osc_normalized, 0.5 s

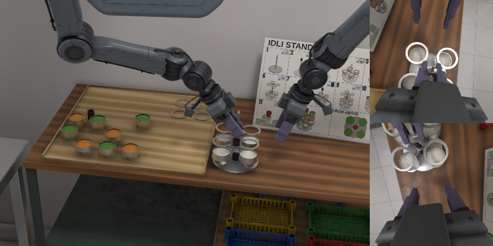R 177 -351 113, 4 34 -94, 99 -12 0, 63. L 175 -225 113, -7 -60 -80, -99 12 -1, 19. Base. Camera -1400 -122 1057, 86 3 -51, 4 -100 2

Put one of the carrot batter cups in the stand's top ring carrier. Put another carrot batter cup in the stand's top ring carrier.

[0.000, 0.000, 0.000, 0.000, 0.000, 0.000, -0.34, -0.003, -0.003, -0.003, 0.000, 0.000, 0.000, -0.34, 0.000, 0.000, 0.000]
